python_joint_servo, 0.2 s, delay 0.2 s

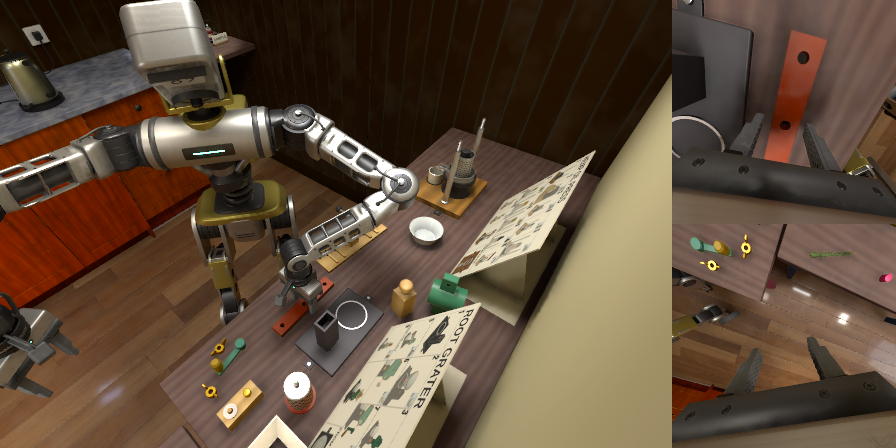R joints 101 44 -96 78 -83 93 -41, 523 -272 247, 0 0 -100, 97 -26 0, 63. L joints 70 48 -101 120 -115 75 26, 329 169 27, -1 0 -100, -77 -64 0, 56. Torso joints 443. Base. Camera 837 204 846, -69 9 -72, 16 99 -4
right.servo_j([1.762, 0.771, -1.680, 1.365, -1.440, 1.623, -0.719])
right.gripper.move(0.063)
left.servo_j([1.217, 0.845, -1.767, 2.093, -2.011, 1.308, 0.457])
left.gripper.move(0.056)
torso.move(0.443)
base.move(0.000, 0.000, 0.000)

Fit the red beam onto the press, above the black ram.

left.servo_j([1.198, 0.834, -1.775, 2.073, -2.031, 1.292, 0.457])
